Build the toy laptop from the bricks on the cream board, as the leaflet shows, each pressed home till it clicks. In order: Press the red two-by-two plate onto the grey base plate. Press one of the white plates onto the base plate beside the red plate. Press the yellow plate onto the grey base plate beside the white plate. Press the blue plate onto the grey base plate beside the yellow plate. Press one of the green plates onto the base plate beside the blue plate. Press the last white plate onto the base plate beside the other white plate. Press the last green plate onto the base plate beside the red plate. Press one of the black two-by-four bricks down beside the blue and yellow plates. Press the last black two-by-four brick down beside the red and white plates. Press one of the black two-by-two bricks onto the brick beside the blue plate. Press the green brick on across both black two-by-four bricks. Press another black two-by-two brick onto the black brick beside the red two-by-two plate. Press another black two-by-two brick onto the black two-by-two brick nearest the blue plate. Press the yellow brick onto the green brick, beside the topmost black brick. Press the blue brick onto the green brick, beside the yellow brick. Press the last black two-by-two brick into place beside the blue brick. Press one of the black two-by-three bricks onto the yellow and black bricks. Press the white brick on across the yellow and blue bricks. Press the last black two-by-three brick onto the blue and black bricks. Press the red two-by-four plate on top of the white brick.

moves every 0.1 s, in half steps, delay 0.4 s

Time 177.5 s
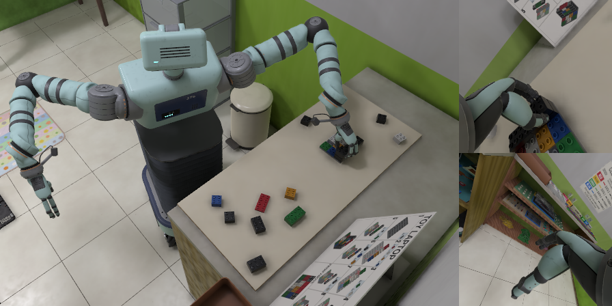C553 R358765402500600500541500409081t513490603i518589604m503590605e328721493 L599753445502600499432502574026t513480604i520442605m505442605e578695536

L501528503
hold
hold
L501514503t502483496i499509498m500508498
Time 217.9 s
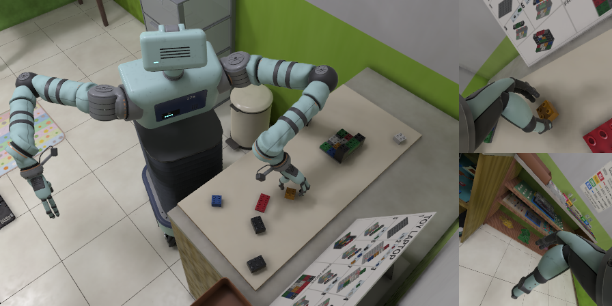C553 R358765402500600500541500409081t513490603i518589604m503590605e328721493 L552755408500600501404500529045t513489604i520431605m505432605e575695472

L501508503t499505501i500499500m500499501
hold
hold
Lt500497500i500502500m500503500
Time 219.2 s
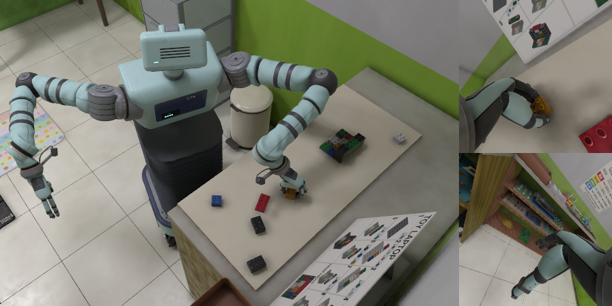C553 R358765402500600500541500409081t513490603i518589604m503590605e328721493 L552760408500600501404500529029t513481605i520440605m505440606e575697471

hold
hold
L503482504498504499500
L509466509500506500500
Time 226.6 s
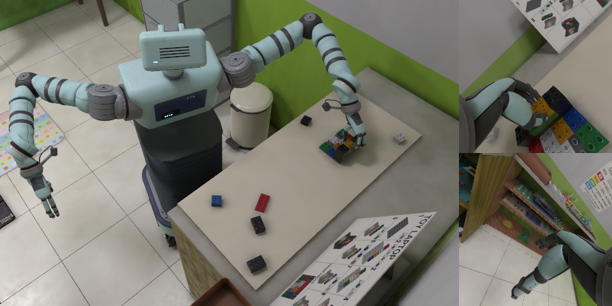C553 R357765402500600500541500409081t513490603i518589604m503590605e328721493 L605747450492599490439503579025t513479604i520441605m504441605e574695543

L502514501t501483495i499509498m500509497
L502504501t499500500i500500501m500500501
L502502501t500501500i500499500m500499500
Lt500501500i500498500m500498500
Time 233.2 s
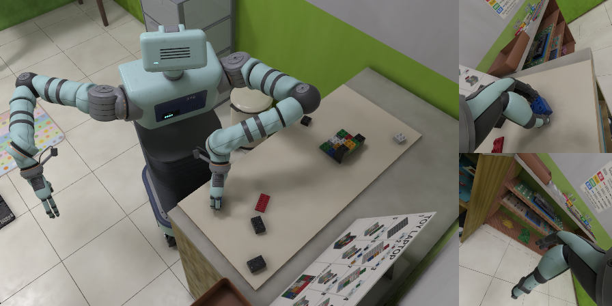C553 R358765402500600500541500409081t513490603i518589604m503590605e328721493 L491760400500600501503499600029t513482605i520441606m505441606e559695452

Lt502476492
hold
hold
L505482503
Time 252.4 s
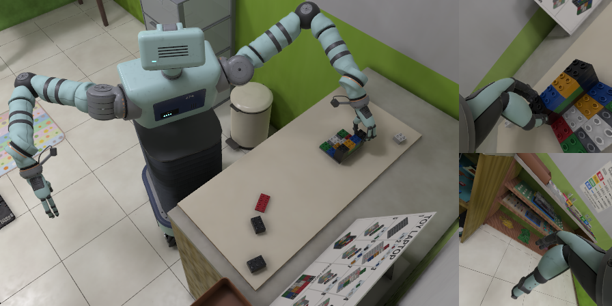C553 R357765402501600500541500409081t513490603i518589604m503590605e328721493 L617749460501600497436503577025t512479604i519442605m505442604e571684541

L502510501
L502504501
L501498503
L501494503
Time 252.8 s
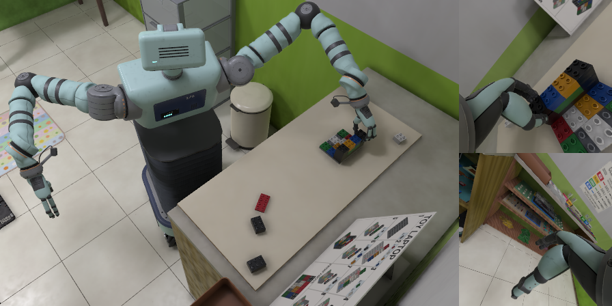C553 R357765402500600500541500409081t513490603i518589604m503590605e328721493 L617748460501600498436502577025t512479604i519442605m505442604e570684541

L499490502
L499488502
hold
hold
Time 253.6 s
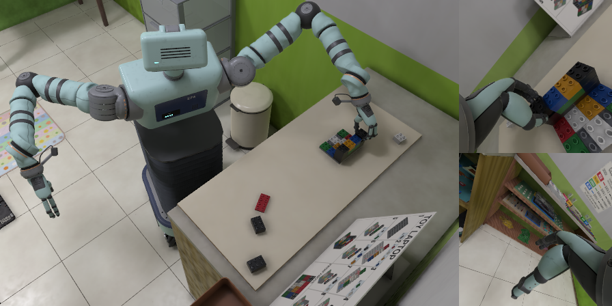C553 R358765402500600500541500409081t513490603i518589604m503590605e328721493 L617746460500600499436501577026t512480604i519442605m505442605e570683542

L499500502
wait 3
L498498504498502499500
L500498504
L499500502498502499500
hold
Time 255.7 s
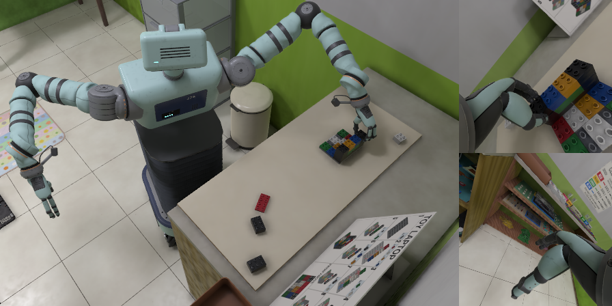C553 R358765402500600500541500409081t513490603i518589604m503590605e328721493 L617749460501600497437503578026t513480604i519442605m505442605e570684542

L501530503
hold
hold
L502516501t502483496i500509498m500509498
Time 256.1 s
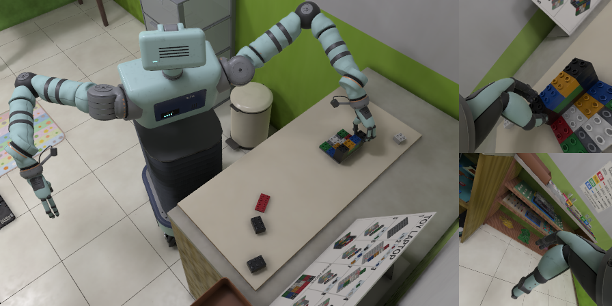C553 R357765402501600500541500409081t513490603i518589604m503590605e328721493 L617749460501600497438504578025t512479604i519442605m505442605e570684541

L502504501t500501500i500501500m500501500
L501504503501500503500i500499500m500499500
Lt500501500i500498500m500498500
R499496502 Lt500501500i500497500m500498500
Lt500502500i500497500m500497500
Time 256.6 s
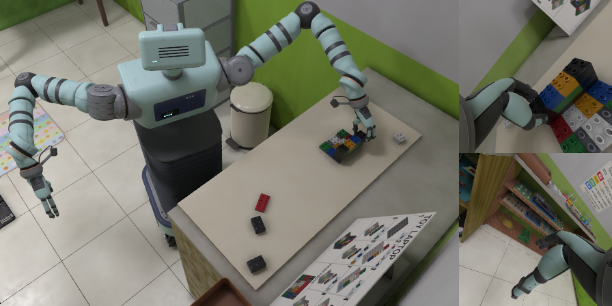C553 R357765402501600500541500409081t513490603i518589604m503590605e328721493 L617749460501600497437503578026t512479604i519441605m505441605e570684541

Lt500505500i500496500m500495500
Lt501504500i500498500
L499496502t501502501i501499500m501499501
L499492502t501503501i501497500m501498501
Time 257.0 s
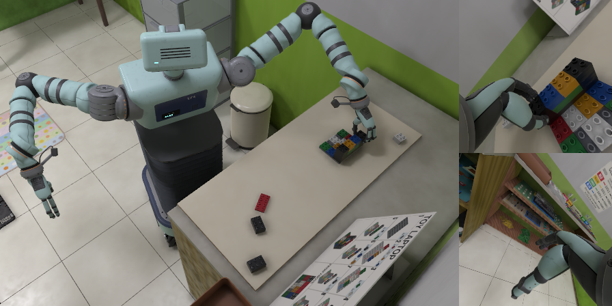C553 R358765402500600500541500409081t513490603i518589604m503590605e328721493 L617750460500600497437502578031t512482604i519439605m505439605e570684541

L498474499t500504500i501495500m501496500
L494456494t500504500
L476448474500502500500e504504500
L456450450500506500500
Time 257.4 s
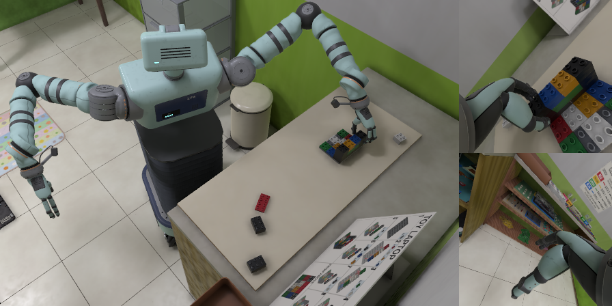C553 R358765402500600500541500409081t513490603i518589604m503590605e328721493 L617750460500600497437502578038t513486604i519436605m505435605e570684541

L442470433500506500500
L434494424500504500500
L431504421500504500500
L431508421500504500500
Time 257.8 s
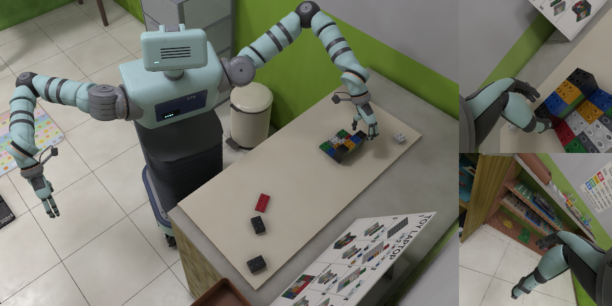C553 R358765402500600500541500409081t513490603i518589604m503590605e328721493 L615742457500600497438502578046t513490604i520431605m506431605e570683542

L432508423500504500500
L432508423500506500500
L431508421499506502500
L431508421499504502500e521550405
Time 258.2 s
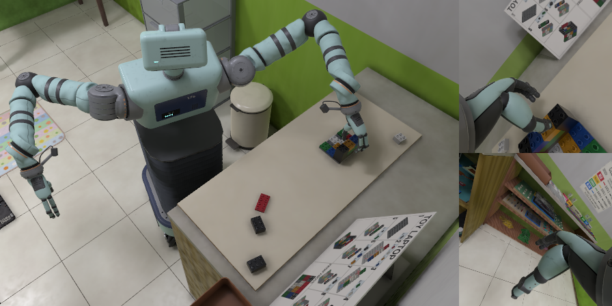C553 R358765402500600500541500409081t513490603i518589604m503590605e328721493 L601739441500600498441502581047t513490604i520431605m506431605e576688534

L430508422500504500500e511540402
L430508422500506500500
L432510423500506500500
L432510423
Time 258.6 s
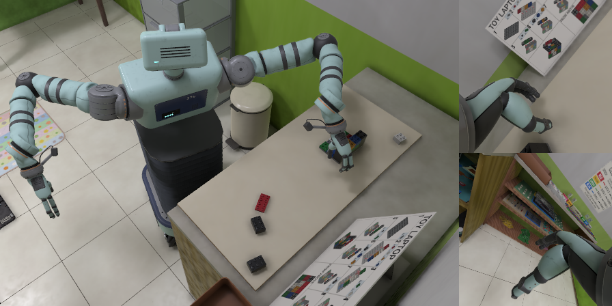C553 R358765402500600500541500409081t513490603i518589604m503590605e328721493 L586742423500600499444501583047t513490604i520431605m506431605e585702517

L433508422498504499500
L433508422500506500500e469502404
L432508423500506500500e463496408
L432506423e457492414
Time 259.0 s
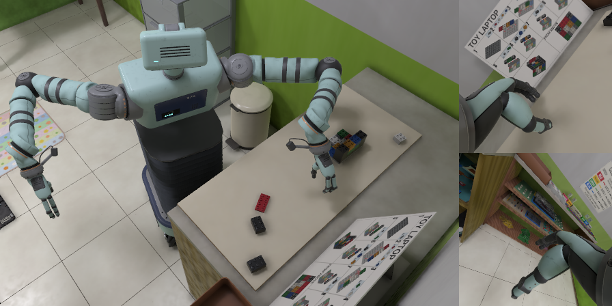C553 R358765402500600500541500409081t513490603i518589604m503590605e328720493 L571744405500600499447500585047t513490604i520431605m506431605e586709495

L432508423498504499500e451494418
L432508423498506499500e442490417
L434508424499506502500e437498422
L435508423499504502500e430496427
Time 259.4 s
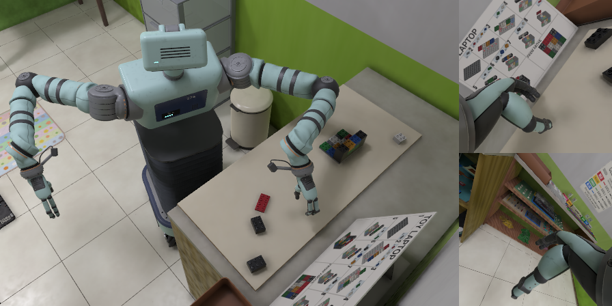C553 R358765402500600500541500409081t513490603i518589604m503590605e328721493 L556747388500600500450500586047t513490604i520431605m506431605e579710474

L436510423497504501500e424496430
L439508427497504501500
L445508437497504501500
L456508447498506499500
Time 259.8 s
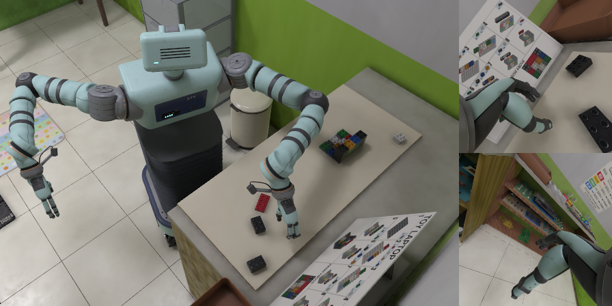C553 R358765402500600500541500409081t513490603i518589604m503590605e328721493 L541749370500600501453500588047t513490604i520431605m506431605e567708456

L469508461
L481510476499502502500
L492506489
hold
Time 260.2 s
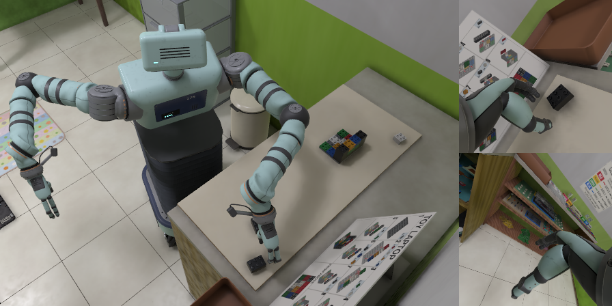C553 R358765402500600500541500409081t513490603i518589604m503590605e328721493 L528751355500600501455499589047t513490604i520431605m506431605e550708442

hold
hold
hold
hold
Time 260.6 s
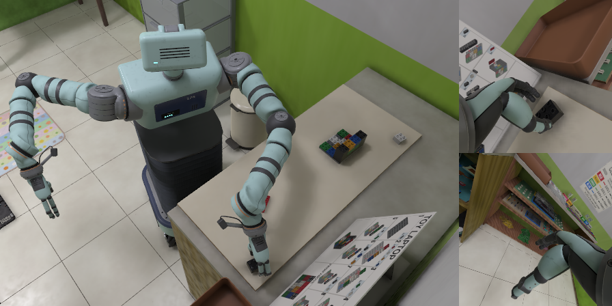C553 R358765402500600500541500409081t513490603i518589604m503590605e328721493 L522754347500600501457499590047t513490604i520431605m506431605e541710438

hold
L503496504
hold
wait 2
L500502509500498500500t500498500i500501500
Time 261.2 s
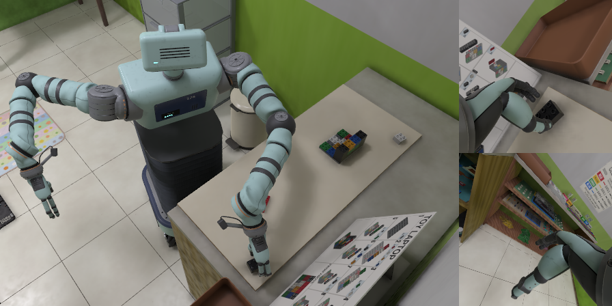C553 R358765402500600500541500409081t513490603i518589604m503590605e328721493 L522754347500600501457499590047t513490604i520431605m506431605e541710438

L498508512t501491500i499504500m500503500
L499512511t500497500i500502500m500502500
L499512506t500494500i500503500m500503500
L501512503t500502500i500501500
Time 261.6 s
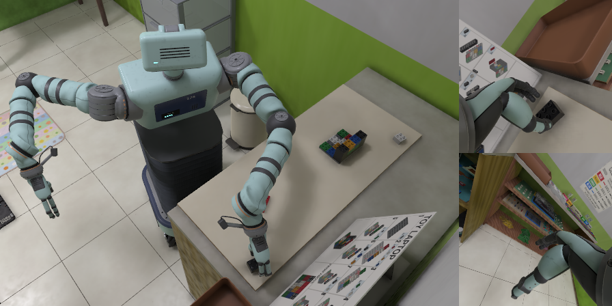C553 R358765402500600500541500409081t513490603i518589604m503590605e328721493 L522754347500600501457499590047t513490604i520431605m506431605e541710438

L501514503t500499500i500503500m500502500
L501512503t500498500i500502500
L501506503t500491498i500504499m500504499
Lt499500500i500501500m500502500
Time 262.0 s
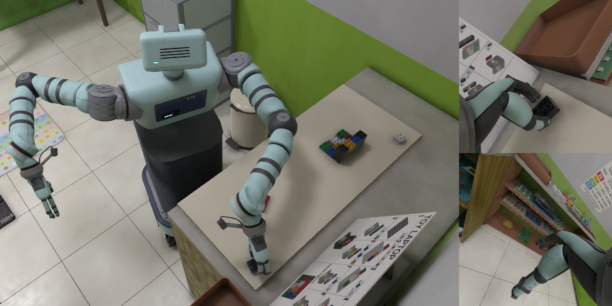C553 R358765402500600500541500409081t513490603i518589604m503590605e328721493 L522757348500600501456499590038t513485605i520434605m506433605e542711438

Lt500503500
Lt500500501i500502501m500502501
Lt500496500i500505500m500505500
L501498503i500506500
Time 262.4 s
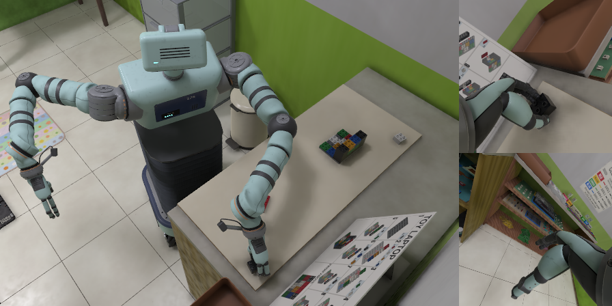C553 R358765402500600500541500409081t513490603i518589604m503590605e328721493 L522760348500600501456499590031t513481604i520437605m506436605e542713438

Lt500498500i500507500m500505500
Lt500495499i500503499m500502499
Lt501485496i499507498m499506498
Lt502475492i498510496m499509496
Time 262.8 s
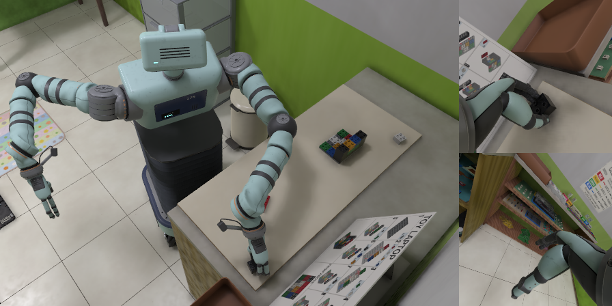C553 R358765402500600500541500409081t513490603i518589604m503590605e328721493 L522760348500600501456499590030t513482605i520440606m506439605e542713438

Lt503475492i498512497m499510497
Lm500511496
Li499513496
Li499513496
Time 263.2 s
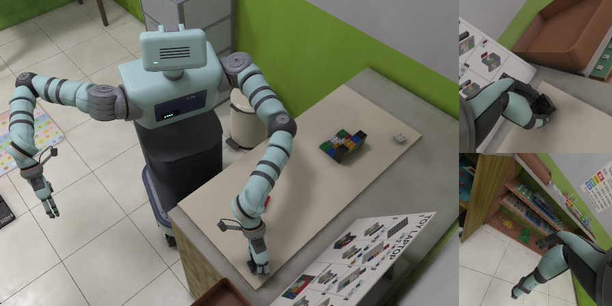C553 R358765402500600500541500409081t513490603i518589604m503590605e328721493 L522760348500600501456499590027t512481604i520441605m505441605e542713438

hold
hold
L503480506498498499500
L509464514
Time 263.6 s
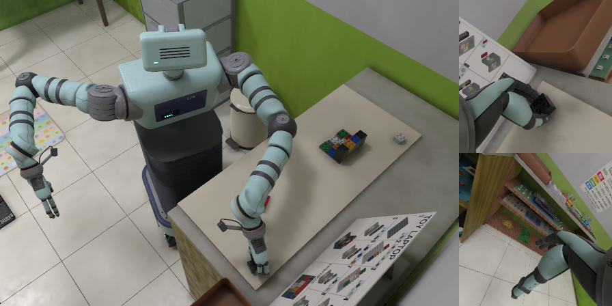C553 R358765402500600500541500409081t513490603i518589604m503590605e328721493 L522760348500600501456499590026t513480604i520442605m506441605e542713438

L524458535500496500500
L546462558502494501500
L560468575500494500500
L567478583500494500500
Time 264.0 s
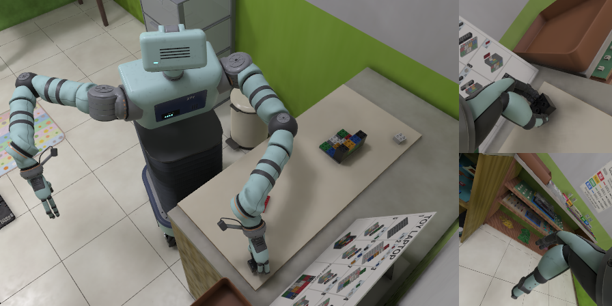C553 R358765402500600500541500409081t513490603i518589604m503590605e328721493 L522757349500600500456500590026t513480604i520442605m506441605e543712438

L570484587502494501500
L568484586502496501500
L569484588502494501500
L569486588502494501500
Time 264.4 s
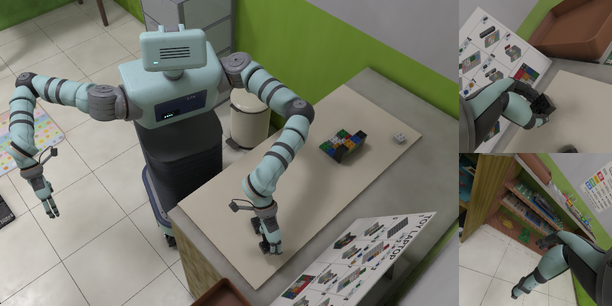C553 R358765402500600500541500409081t513490603i518589604m503590605e328721493 L532750362501600500452501588026t513480604i520442605m506441605e555706446

L570486587503494499500
L570486587503494499500
L570486587502494501500
L570486587502494501500
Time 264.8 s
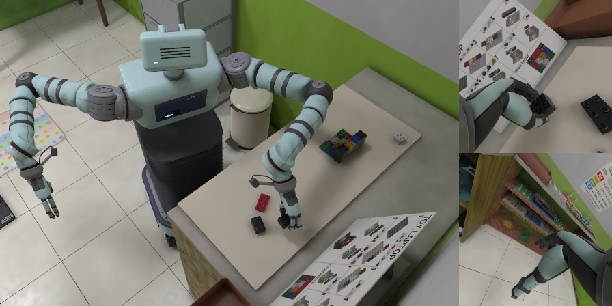C553 R358765402500600500541500409081t513490603i518589604m503590605e328721493 L547748380500600499449501586026t513480604i520442605m506441605e571702463

L570486587502494501500
L570486587502494501500
L568486586503494499500
L568484586501494498500
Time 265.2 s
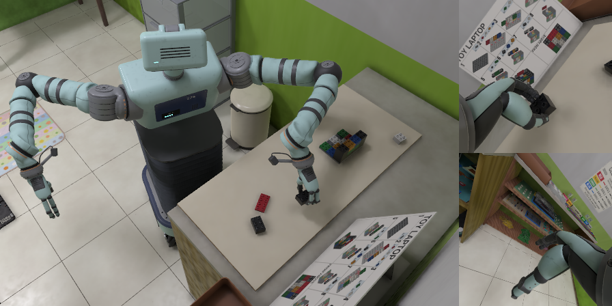C553 R358765402500600500541500409081t513490603i518589604m503590605e328721493 L562745398500600500445500584026t513480604i520442605m506441605e581700483

L568484586500494500500
L566486585502494501500
L565486582502494501500
L561488577500494500500
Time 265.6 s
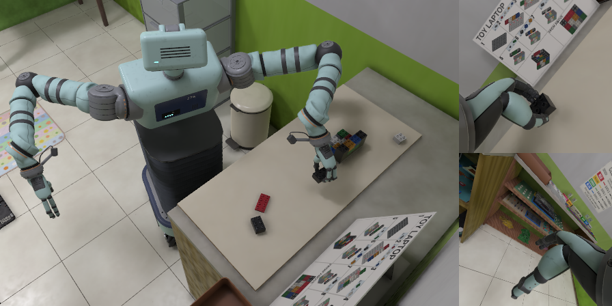C553 R358765402500600500541500409081t513490603i518589604m503590605e328721493 L577742417500600500441500581026t513480604i520442605m506441605e584697505

L553492566501494498500
L542498554503494499500
L528504537
L516508522500498500500
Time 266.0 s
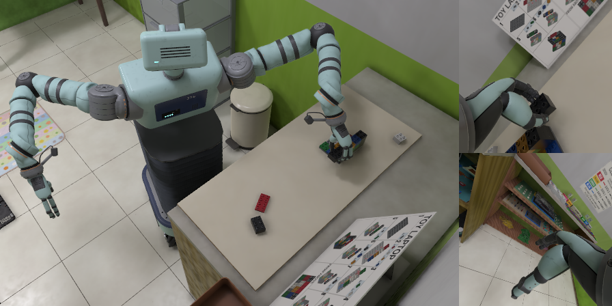C553 R358765402500600500541500409081t513490603i518589604m503590605e328721493 L591740435500600500438500578026t513480604i520442605m506441605e581694526

L506506510
hold
Lt504475492i498512497
hold
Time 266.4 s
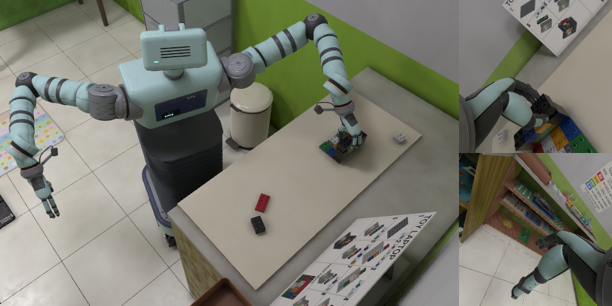C553 R358765402500600500541500409081t513490603i518589604m503590605e328721493 L599740445500600501435499576026t513480604i520442605m506441605e576691536

hold
hold
hold
L497498501
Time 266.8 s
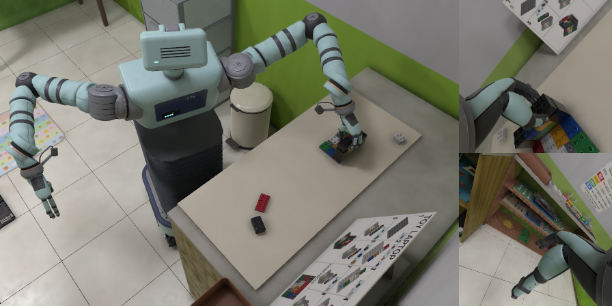C553 R358765402500600500541500409081t513490603i518589604m503590605e328721493 L600741446500600501435499576026t513480604i520442605m506441605e576691537

hold
hold
hold
L499494502501502494500
L499494502501506489500
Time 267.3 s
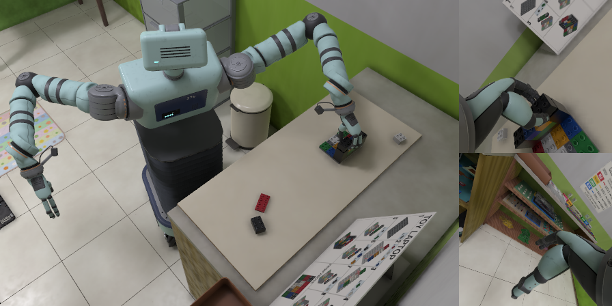C553 R358765402500600500541500409081t513490603i518589604m503590605e328721493 L600741446500600501435499576026t514480604i520441605m506441605e576691537

L499496502500504491500t502476492
L499500502
L500502500500500500500
hold
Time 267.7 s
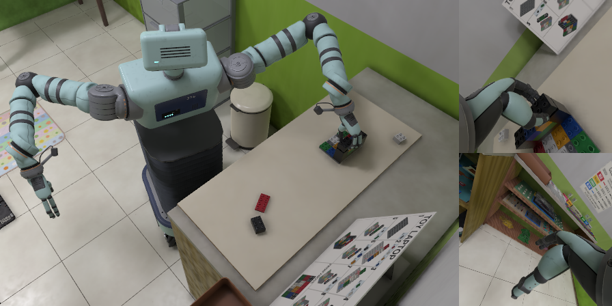C553 R358765402500600500541500409081t513490603i518589604m503590605e328721493 L600741446503600501436501577026t514480604i520441605m506441605e576691537

L502500501
L501500503
L499500502
L499502502
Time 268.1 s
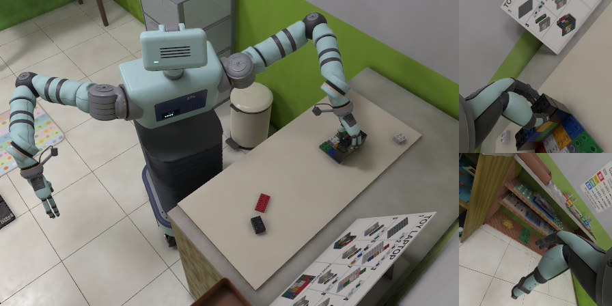C553 R358765402500600500541500409081t513490603i518589604m503590605e328721493 L600742446506600502437502578026t514480604i520441605m506441605e576691537

hold
L499500502
hold
Lt501476492
